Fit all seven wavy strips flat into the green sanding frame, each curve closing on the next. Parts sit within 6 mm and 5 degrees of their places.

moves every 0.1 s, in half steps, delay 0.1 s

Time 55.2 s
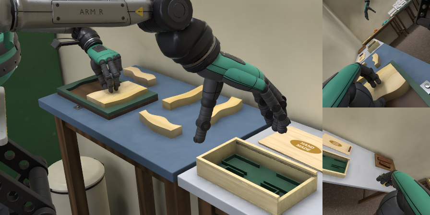C525 R522597432499600500596501529096t515488623i521606624m504606625r487607622l472604602e427533383 L450652619522593471448537577033t515478624i524430626m506431625r490457556l478459551e361592617

L498482503t500507500m500491500r500501503l501502504
L502476501r500500506l501501504
L513474498l501501504
L527476493502500504500
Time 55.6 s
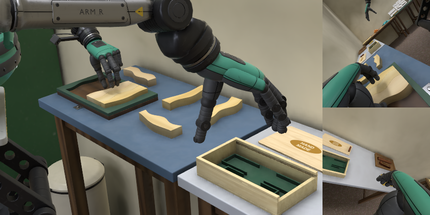C525 R522597432499600500596501529096t515488623i521606624m504606625r487607622l472604602e427533383 L451648619522593471448537577052t515487624i524420626m506420625r490460564l479461558e360590618

L553484489508500507500r500500502
L574492485511500509500l500500501
L592496482513500510500
L605498478513500510500
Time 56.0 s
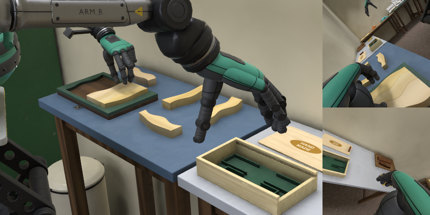C525 R522597432499600500596501529096t515488623i521606624m504606625r487607622l472604602e427533383 L462646617517596476447529579052t515487624i524420626m506420625r490460566l479461559e367590620

L611498476516500509500
L612500475516498509500
L612502475517498510500
L610506474516500512500
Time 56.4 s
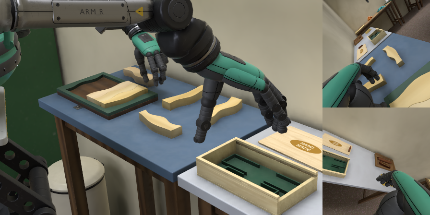C525 R522597432499600500596501529096t515488623i521606624m504606625r487607622l472604602e427533383 L485646612509599486445516582052t515487624i524420626m506420625r490460566l479461559e388595619

L599514477514500508500
L581522480512500507500
L556522486509500505500
L536514491506500501500
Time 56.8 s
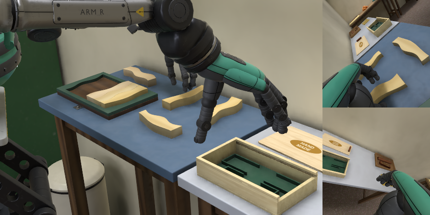C525 R523597432499600500596501529096t515488623i521606624m504606625r487607622l472604602e427533383 L506650608501600496444504583052t515487624i524420626m506420625r490460566l479461559e415596611

L515508495504500500500
L504502498
hold
hold
L500508500t500497500i500503499m500502500
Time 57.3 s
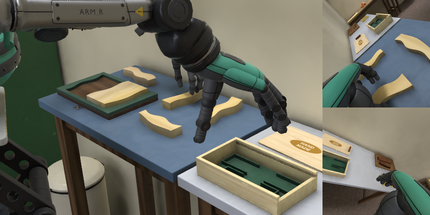C525 R522597432499600500596501529096t515488623i521606624m504606625r487607622l472604602e427533383 L508651607501600498444502583052t515487624i524420626m506420625r490460566l479461559e417596610

L500514500500502500500t500495500i500506499m500505500
L500522500
L501524498t500496500i500504500m500505500
L501522498t500496500i500504500m500504500
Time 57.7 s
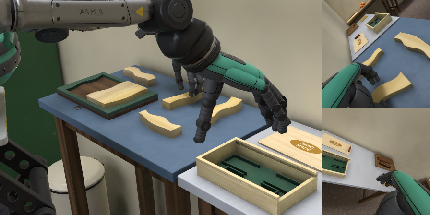C525 R522597432499600500596501529096t515488623i521606624m504606625r487607622l472604602e427533383 L508654607501600498445502584043t515482624i524425625m506425625r490460566l479461559e418597608

L500516500m500504500
Lt500497500i500504500m500504500
Lt499497500i500504500m500504500
Lt499496500m500504500
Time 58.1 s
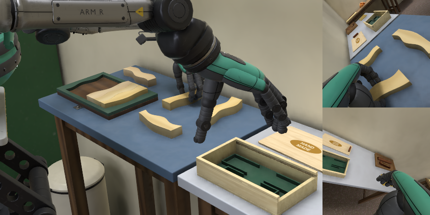C525 R522597432499600500596501529096t515488623i521606624m504606625r487607622l472604602e427533383 L508657607501600498445502584035t516479624i524429625m506429625r490460566l479461559e418597608

Li500504500m500504500
Lt500496500i500504500m500504500
Lt500501500i500501500m500499500
Lt501493499i499501500m500502499r500500499l500500499
Lt501485497i499504499m500506498r500500497l501500498
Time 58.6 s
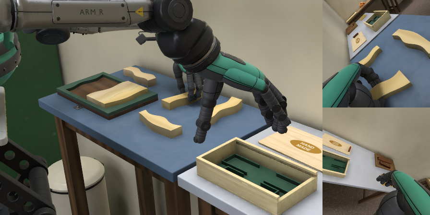C525 R522597432499600500596501529096t515488623i521606624m504606625r487607622l472604602e427533383 L508657607501600498445502584030t515477624i524432625m506432625r490460566l479461559e418597608

Lt502479495i499508498m500509497l501500497
Lt502481495m500509497r500500497
Lt501481494i499511497m500511496r500500497l501500497
Lr500500497
L500498500r500500497l500499498
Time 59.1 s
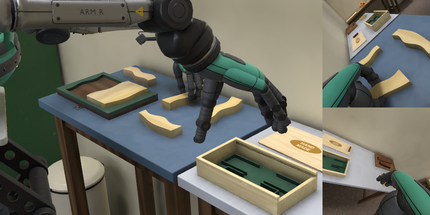C525 R522597432499600500596501529096t515488623i521606624m504606625r487607622l472604602e427533383 L508657607501600498445502584026t515474624i524432625m506432625r490460562l479461556e418597608

L500482500r500500497l500500498
L498464499
L496446500t502481495r500499497l500499498
L489438503e479484525
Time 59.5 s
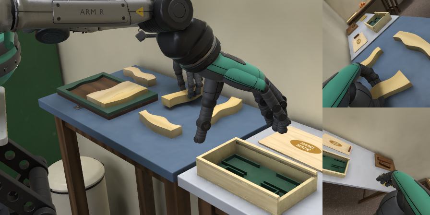C525 R522597432499600500596501529096t515488623i521606624m504606625r487607622l472604602e427533383 L508654607501600498445502584026t515474624i524433625m507433625r490460559l479461553e417597609

L472448512501500498500e463486532
L451466518
L424484528501500498500i498509498r499499499l500499499
L404494534
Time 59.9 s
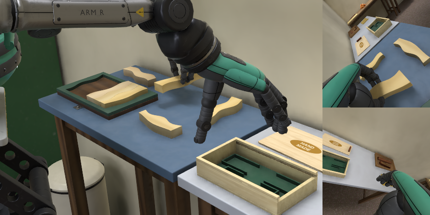C525 R522597432499600500596501529096t515488623i521606624m504606625r487607622l472604602e427533383 L502643609502600499445502584026t515475624i524433625m507433625r490459557l479460552e409594615

L390498538501500498500
L385498539502498497500
L384500541
L386500540501500498500e399420527
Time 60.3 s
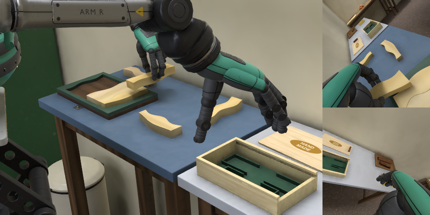C525 R522597432499600500596501529096t515488623i521606624m504606625r487607622l472604602e427533383 L477642618505600501444502583026t515475624i523433625m507433625r490458556l478459551e380586624

L404500534e422394527
L422498527501502498500e457362526
L433500524501502498500e493340519
L432504525e510354506
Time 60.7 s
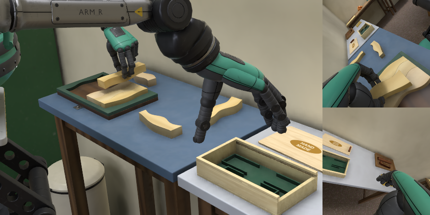C525 R522597432499600500596501529096t515488623i521606624m504606625r487607622l472604602e427533383 L459643624506600501445502583026t515475624i523433625m507433625r490458556l478459551e369567629

L425512530503498499500e503400495
L436516527
L454518520
L474516508500500500500
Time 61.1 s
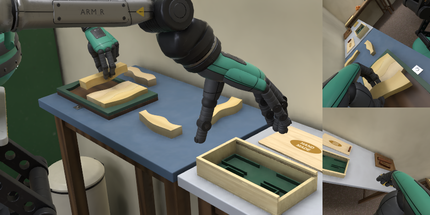C525 R523597432499600500596501529096t515488623i521606624m504606625r487607622l472604602e427532383 L445645629507600503444502583026t515475624i523433625m507433625r490458556l478459551e370545629

L492506502
hold
hold
hold
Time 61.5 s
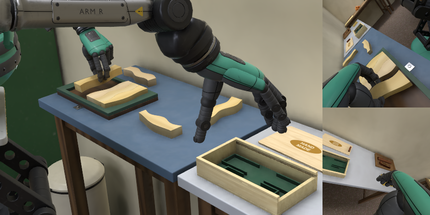C525 R522597432499600500596501529096t515488623i521606624m504606625r487607622l472604602e427533383 L442647631507600503444502583026t515475624i523433625m507433625r490458556l478459551e369544628

hold
L500510500498498503500
L501518498495498504500
L499522497
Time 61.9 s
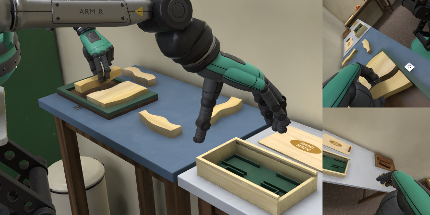C525 R522597432499600500596501529096t515488623i521606624m504606625r487607622l472604602e427533383 L442649630505600501444502583026t515475624i523433625m507433625r490458556l478459551e370547629

L499518497
L499514497
L498512496499500502500
L498510499497500505500
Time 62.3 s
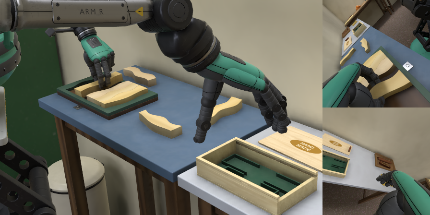C525 R522597432499600500596501529096t515488623i521606624m504606625r487607622l472604602e427532383 L442652630505600501444502583026t515475624i523433625m507433625r490458556l478459551e369551629

L502510501493500508500
L502510501493500508500
L501508503494500506500
hold
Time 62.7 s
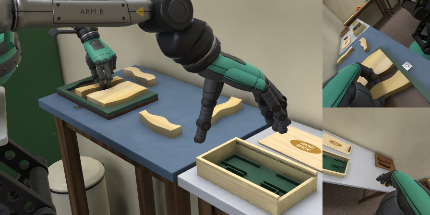C525 R522597432499600500596501529096t515488623i521606624m504606625r487607622l472604602e427533383 L442654630500600497444503582026t515475624i523433625m507433625r490458556l478459551e369556629

L500500500
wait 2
L501500498t501490498i500505499m499505499
L501500498498500499500t499500500i500500501m500501500
L500498500491500492500t500501500i500499500m500499500
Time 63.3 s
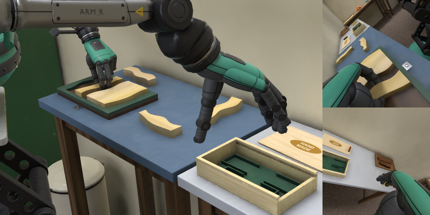C525 R522597432499600500596501529096t515488623i521606624m504606625r487607622l472604602e427532383 L442654630500600496444503582027t515475624i524433625m506433625r490458556l478459551e369558629

L496496502483500485500t500501500i500498500m501498500
L498494503477500480500t500501499i500498499m500498499
L499492502474500478500t500502500i500497500m500497500
L508494491478500482500t500503500i500497500m500497500
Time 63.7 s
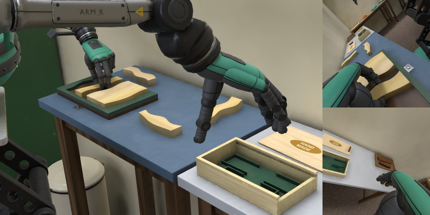C525 R522597432499600500596501529096t515488623i521606624m504606625r487607622l472604602e427533383 L442653630509598485444518581031t514477624i524431626m507431625r490458556l478459551e369560629

L517498480487500490500
L521498475494500494500
L519498479t501500500
L512500486
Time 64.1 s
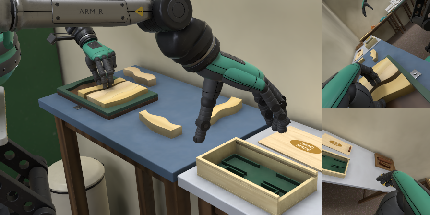C525 R522597432499600500596501529096t515488623i521606624m504606625r487607622l472604602e427533383 L445653626518595474447532578037t514481624i524428626m507428625r490458556l478459551e369565629

hold
hold
hold
Lt500499500
hold
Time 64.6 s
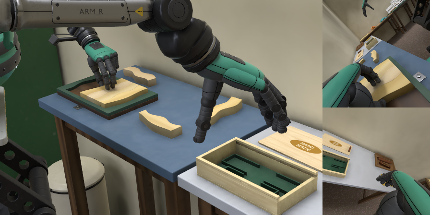C525 R522597432499600500596501529096t515488623i521606624m504606625r487607622l472604602e427533383 L447653625518595474447532578038t515481624i524428626m507428625r490458556l478459551e369565629

Lt500498500e497510498
L501500498e487518495
Lt500498499e483522493
Le484530491
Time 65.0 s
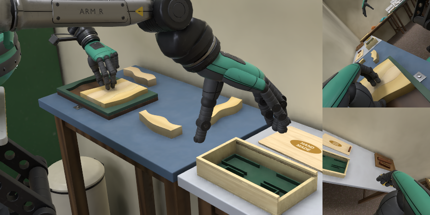C525 R522597432499600500596501529096t515488623i521606624m504606625r487607622l472604602e427533383 L447653625518595474447532578038t515481624i524428626m507428625r490458556l478459551e367569628

Le480538486
Lt499497500e479550481
L499500497e480552479
Le484554477
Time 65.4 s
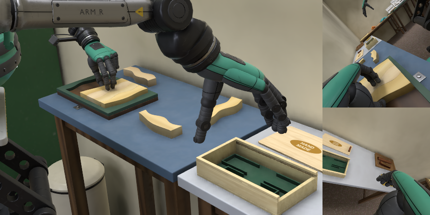C525 R522597432499600500596501529096t515488623i521606624m504606625r487607622l472604602e427533383 L447652625518595474447532578038t515481624i524428626m507428625r490458556l478459551e364575625

Le488560472
Le492562470
L501500498e498564467
L501500498499500502500t501497500e502564464
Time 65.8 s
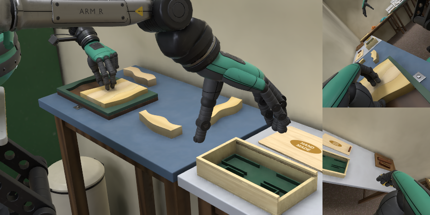C525 R522597432499600500596501529096t515488623i521606624m504606625r487607622l472604602e427533383 L447653625518595474447532578037t514480624i524428626m507428625r490458556l478459551e360591618

Le509560464
Lt501497499e514560460
L502500497e520558458
L499498497t501501500i500496500m500496500r500501502l500501501e521548464
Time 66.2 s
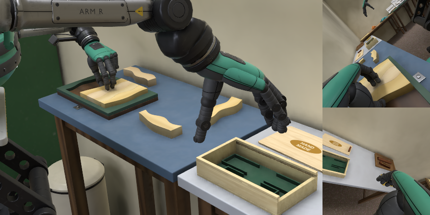C525 R522597432499600500596500529096t515488623i521606624m504606625r487607622l472604602e427533383 L447653625518595474446531578037t515480624i524428626m507428625r490458556l478459551e362600612

L498494499t501508500i500490500m500490500r500503503l501503503e514526480
L500488500t501514500i500487500m500486500r500501506l501502505
L500480500t500512500m500490500l500501503
L502474497500498500500t500506500r500500503l500500502
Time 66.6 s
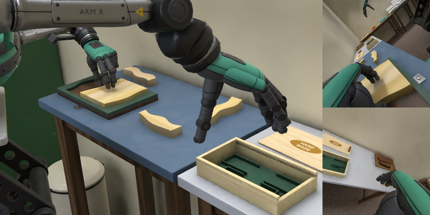C525 R522597432499600500596501529096t515488623i521606624m504606625r487607622l472604602e427532383 L446650625518595474446531578060t515491624i524416626m507415625r490460561l479461555e364606607

L511472485502488501500r500500502l500500502
L524476467502472504500r500500502
L538486443506454506500r500500502
L551496421508438509500r500500502l501500502
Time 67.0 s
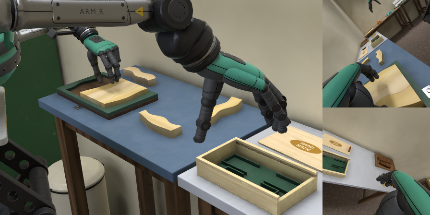C525 R522597432499600500596501529096t515488623i521606624m504606625r487607622l472604602e427532383 L450646620519596479435529570063t515492624i524415626m507414625r490460563l478461557e361607605

L563500403509428512500r500500502
L573498394507426511500e483530442
L573498394506428510500r500500501l500500501e513542443
L572496401503430511500e537542457
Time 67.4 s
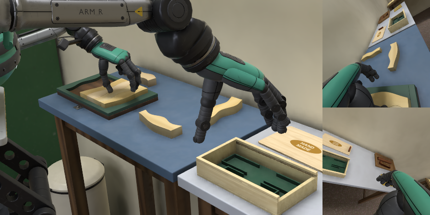C525 R522597432499600500596501529096t515488623i521606624m504606625r487607622l472604602e427532383 L463646601516599494406517530063t515492624i524415626m507414625r490460566l479461559e354613593

L573500402502428513500e563540474
L574504400501426514500e592550454
L569514406500428512500e605556415
L563520416498434511500e602544409
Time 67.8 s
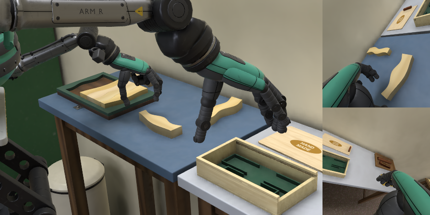C525 R522597432499600500596501529096t515488623i521606624m504606625r487607622l472604602e427532383 L479647578506600501404506472063t515492624i524415626m507414625r490460566l479461559e372625579

L546518437498450508500e580522447
L529512459500468504500e552506486
L513508482501484503500e527500502
L505504496500494500500e511500502
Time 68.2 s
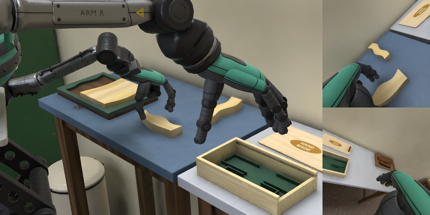C525 R522597432499600500596501529096t515488623i521606624m504606625r487607622l472604602e427533383 L486650569501600501415502447063t515492624i524415626m507414625r490460566l479461559e384628572

Le502500501
hold
Lt500497500i500501500m500502500
L500506500t500493500i500505500m500505500
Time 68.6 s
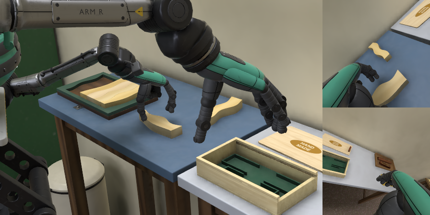C525 R522597432499600500596501529096t515488623i521606624m504606625r487607622l472604602e427533383 L486651569502600501415502447062t515492624i524415626m507414625r490460566l479461559e385628572

L500512500499500502500
L498520499t500495500i500504500m500505500
L501524498t500496500i500505500m500505500
L501522498t499496500i500505500m500505500
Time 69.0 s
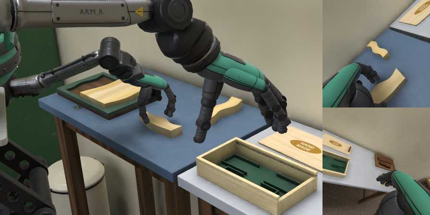C525 R522597432499600500596501529096t515488623i521606624m504606625r487607622l472604602e427533383 L486654568501600500415501447051t516486624i524419626m507420625r490460566l479461559e384628572

L500516500i500505500m500505500
L500508500t500496500i500505500m500505500
Li500506500m500505500
Lt500497500i500506500m500505500
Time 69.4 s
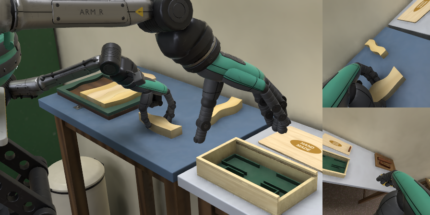C525 R522597432499600500596501529096t515488623i521606624m504606625r487607622l472604602e427533383 L486657568501600500415501447041t515482624i524426626m507426625r490460566l479461559e383628572

L498500499t500499500i500501500m500501500
Lt501490499i499504499m499504499r500500498l500500499
L500488500t501482497i499507498m499507498r500500497l501500497
L500470500t502479496i499509498m499509497
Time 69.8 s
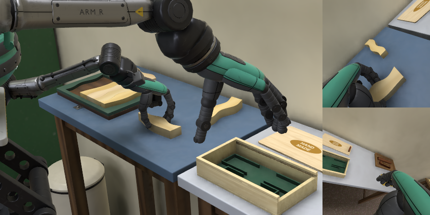C525 R522597432499600500596501529096t515488623i521606624m504606625r487607622l472604602e427533383 L486656568501600500415501447038t515481624i523428626m506427626r490460564l479461558e383628572

L499448502t501479495i499511497m500511496r500500497l501499497
L497438505500496500500r500500497l501499497
L490444517500488500500i499511498m500511497
L480460530502478501500m500510497r500500497l500500498
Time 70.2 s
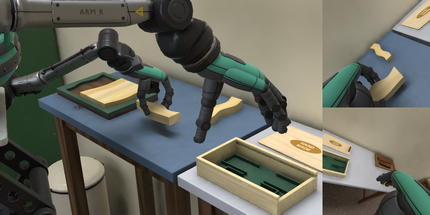C525 R522597432499600500596501529096t515488623i521606624m504606625r487607622l472604602e427533383 L485645570501600500418501443037t515480624i524428625m506428625r490460561l479460555e386628571

L466480547501466503500t502479495l500500498
L455492562501454503500
L446498577501446503500r500499498l500499498e480500498
L437500588502442504500e481498510
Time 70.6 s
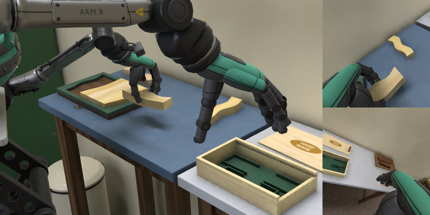C525 R522597432499600500596501529096t515488623i521606624m504606625r487607622l472604602e427533383 L478642580500600501435500424037t515480624i524428626m506428625r490460559l479460553e385628570

L433500595502440504500e482496515
L434500598502438504500r500499499l500499499e488498509
L434498598502438504500
L432500597501440505500
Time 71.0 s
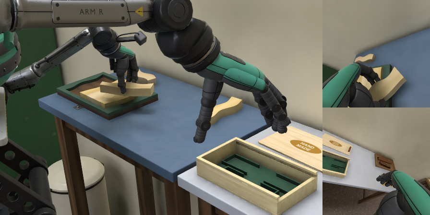C525 R522597432499600500596501529096t515488623i521606624m504606625r487607622l472604602e427533383 L462642603497600501479500402037t515480624i524428626m506428625r490459557l478459551e380628572

L431500599501440505500r499499499
L433498600500438504500
L436498595500438504500
L439500589500440504500
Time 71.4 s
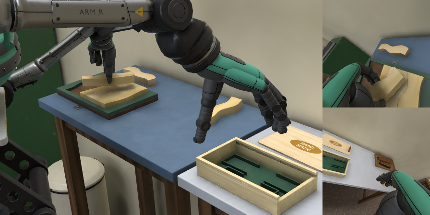C525 R522597432499600500596501529096t515488623i521606624m504606625r487607622l472604602e427533383 L450642621495600498518499402037t515480624i524428626m506428625r490458556l478459551e382628572

L447506576500448504500e536498502
L459514559500456504500e535500495
L471520541501470503500
L482520527502482501500
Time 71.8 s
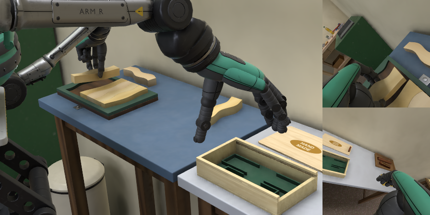C525 R522597432499600500596501529096t515488623i521606624m504606625r487607622l472604602e427533383 L440644635493600495551499414037t515480624i524428626m506428625r489458556l478458551e389628573

L492512514502490501500
L497504505
hold
hold
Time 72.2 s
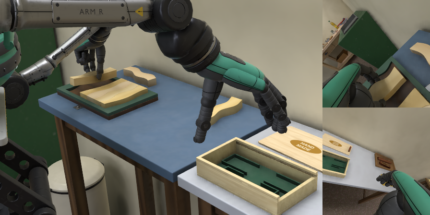C525 R522597432499600500596501529096t515488623i521606624m504606625r487607622l472604602e427533383 L438647638493600495557500418037t515480624i524428626m506428625r489458556l478458551e390628573

L500508500501500498500
L500518500501498498500
L499522502501498498500
L501518503
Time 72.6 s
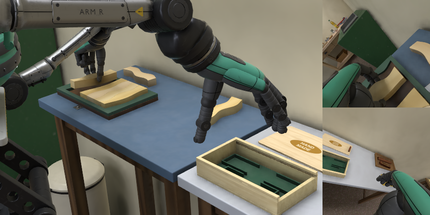C525 R522597432499600500596501529096t515488623i521606624m504606625r487607622l472604602e427533383 L438649638494600496557500418037t515480624i524428626m506428625r489458556l478458551e390628572

L503514502
L503512502501500498500
L502510501505500496500
L498508496507500492500
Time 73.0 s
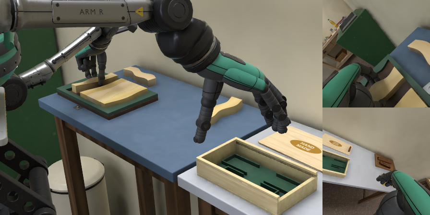C525 R522597432499600500596501529096t515488623i521606624m504606625r487607622l472604602e427533383 L438653639495600497558500418037t514480624i524428626m506428625r489458556l478458551e389628571

L498508496507500492500
L497508498506500494500
hold
L498500499501500498500
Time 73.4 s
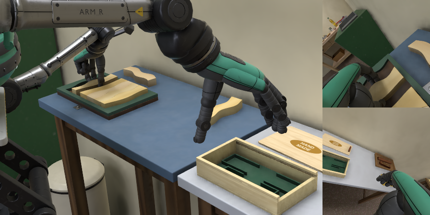C525 R522597432499600500596501529096t515488623i521606624m504606625r487607622l472604602e427533383 L438654638500600501558501418037t515480624i524428626m506428625r489458556l478458551e387629568

hold
hold
L501500498t502484497i499508498m500508498
L501500498498500499500t501495499i500503499m500503499
L500498500492500493500t500501500i500499500m500499500
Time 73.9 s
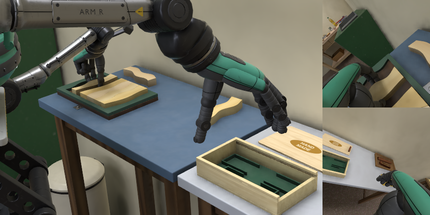C525 R522597432499600500596501529096t515488623i521606624m504606625r487607622l472604602e427533383 L438654638500600501558500418038t515480624i524428625m507427625r489458556l478458551e386629568

L499494502486500488500t500501500i500499500m500499500
L498492503480500483500t500501500i500498500m500498500
L499490502479500481500t500502500i500498500m500498500
L507492492483500485500t500503500i500496500m500496500
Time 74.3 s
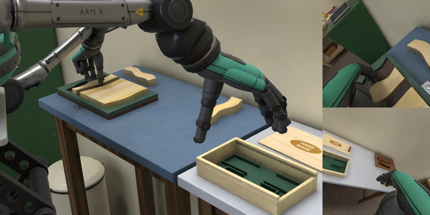C525 R522597432499600500596501529096t515488623i521606624m504606625r487607622l472604602e427533383 L438653638512599488557483419042t515482624i524426625m507425625r489458556l478458551e389629568

L515496483489500491500m500497500
L517498480t500501500i500498500
L516498481
hold
